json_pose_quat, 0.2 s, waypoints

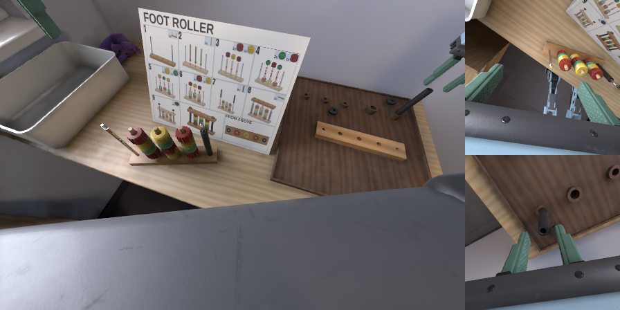R 520 -617 908, 1 0 -100, 63 77 1, 38. L 498 295 1085, -9 0 -100, 0 -100 0, 110. Base. Head -6 63. Camera 204 -6 1202, 45 -4 -89, -10 -100 0
{"right": {"position": [0.520, -0.617, 0.908], "rotation": [0.003, 0.336, 0.942, 0.002], "gripper": 0.038}, "left": {"position": [0.498, 0.295, 1.085], "rotation": [0.000, -0.999, 0.000, 0.044], "gripper": 0.110}, "base": [0.000, 0.000, 0.000], "head": [-0.097, 1.098]}

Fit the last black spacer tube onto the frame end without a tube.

{"right": {"position": [0.522, -0.616, 0.878], "rotation": [0.002, 0.336, 0.942, 0.002]}, "left": {"rotation": [0.000, -0.999, -0.001, 0.043]}}
